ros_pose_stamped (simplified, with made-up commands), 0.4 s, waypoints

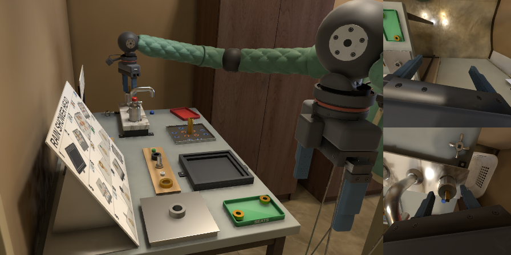R 919 -517 117, 0 0 -100, 58 -81 0, 60. L 560 468 253, 0 0 -100, 0 100 0, 110. Base. Camera 784 811 493, -10 -92 -38, -99 9 5
right_pose: {position: {x: 0.9193, y: -0.5167, z: 0.1172}, orientation: {x: 0.953, y: 0.305, z: 0.002, w: 0.001}}
right_gripper: {position: 0.0599}
left_pose: {position: {x: 0.5604, y: 0.4682, z: 0.2526}, orientation: {x: 0.000, y: -1.000, z: -0.001, w: 0.001}}
left_gripper: {position: 0.1100}
base: {forward: 0.0000, left: 0.0000, turn_left: 0.000}

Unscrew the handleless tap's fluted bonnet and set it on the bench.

right_pose: {position: {x: 0.9191, y: -0.5168, z: 0.0988}, orientation: {x: 0.952, y: 0.305, z: 0.003, w: 0.000}}
left_pose: {position: {x: 0.5602, y: 0.4683, z: 0.2525}, orientation: {x: 0.000, y: -1.000, z: -0.001, w: 0.001}}
base: {forward: 0.0002, left: 0.0000, turn_left: 0.000}
